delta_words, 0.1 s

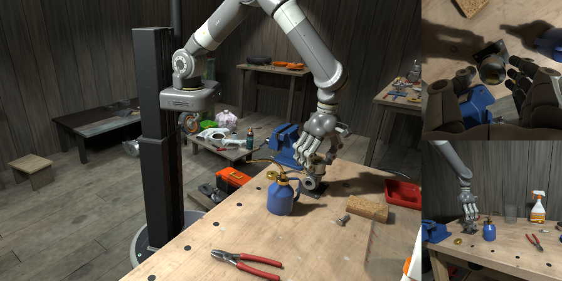R 361 450 846, 0 100 0, -94 0 -34, 68, tips 0 -46 176, 30 43 178, 0 45 178, -30 44 178. Camera 558, 0 41 91, 100 -1 0

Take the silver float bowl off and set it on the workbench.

R near 1 cw 26 close 1t500499500i500500500m500500500r500500500
